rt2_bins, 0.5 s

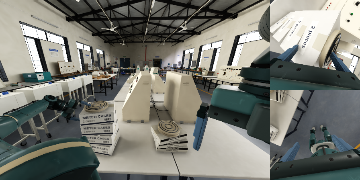R 286 27 524, 0 0 -100, 0 -100 0, 110. L 216 735 340, 79 -11 -60, 60 -10 80, 110. Camera 92 68 680, 65 70 -29, 73 -68 0

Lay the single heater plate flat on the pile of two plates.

0 128 128 128 128 128 128 0 108 131 122 128 128 128 0
